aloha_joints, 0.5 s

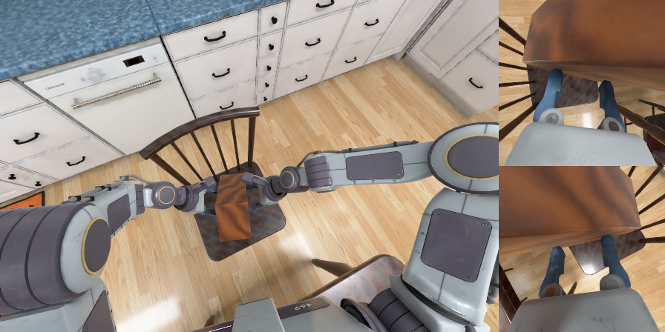R joints 126 26 34 123 5 -7 -84, 335 -45 853, 6 59 -80, 99 -10 0, 55. L joints 133 -11 -8 114 -52 -14 -77, 345 65 854, -6 -59 -80, -100 10 0, 55. Torso joints 480. Base. Head -12 68. Camera 215 -12 1418, 37 -8 -93, -21 -98 0
[2.320, -0.190, -0.138, 1.984, -0.906, -0.249, -1.346, 0.77, 2.203, 0.449, 0.588, 2.147, 0.092, -0.122, -1.465, 0.77, 0.480, 0.000, 0.000, 0.000, -0.216, 1.185]

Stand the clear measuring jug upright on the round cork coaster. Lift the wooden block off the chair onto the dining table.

[2.395, -0.180, -0.117, 1.969, -0.942, -0.329, -1.300, 0.77, 2.291, 0.462, 0.629, 2.187, 0.106, -0.140, -1.373, 0.77, 0.480, 0.000, 0.000, 0.000, -0.213, 1.186]
